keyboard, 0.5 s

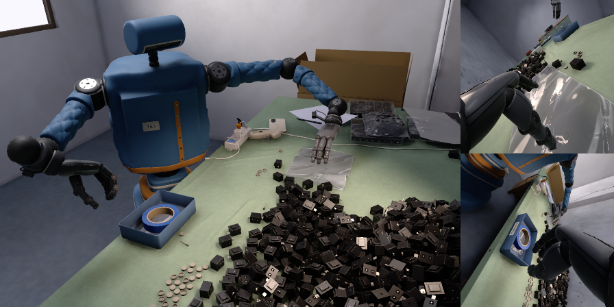R -368 520 813, 45 84 -31, 62 -5 78, 28, tips 17 24 124, 25 68 125, 6 69 125, -15 69 121. L 307 639 1219, -15 95 -29, 44 32 84, 96, tips 17 18 120, 29 -104 124, 6 -109 123, -18 -109 120. Camera 1420, -2 44 90, 100 5 0

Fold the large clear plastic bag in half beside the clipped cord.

L> f8 i7 l3
